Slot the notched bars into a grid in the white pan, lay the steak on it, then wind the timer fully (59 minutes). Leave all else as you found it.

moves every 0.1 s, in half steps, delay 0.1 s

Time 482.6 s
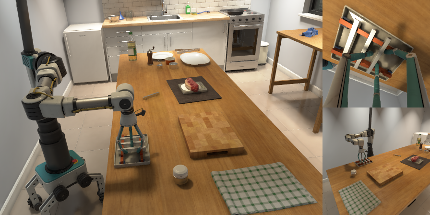C529 R460693500501600499511499401042t500483700i527520698m474518699e372620481

R501432520502498501500i498491503e518486503
R503420553502494501500i499493502m499499500e532486506
R506430595502490501500t500499500i499499500e548488510
R511454629502488501500m499499500e562496516
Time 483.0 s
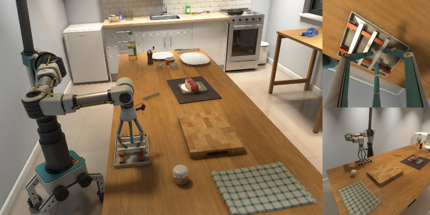C529 R461684503500600500512500401039t500483700i526513701m474517699e373618481

R512478649501486503500i501503499e575498521
R512492660501484503500e586498527
R513496664502482501500e594496535
R511498663502482501500e598494541
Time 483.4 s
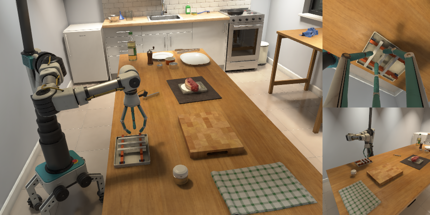C529 R463679525499600500520500402040t500482700i527515700m473516699e384617484

R512498662502484501500e600492546
R512498662502484501500e603488554
R512498662502484501500e605488561
R510498661502484501500e609490573
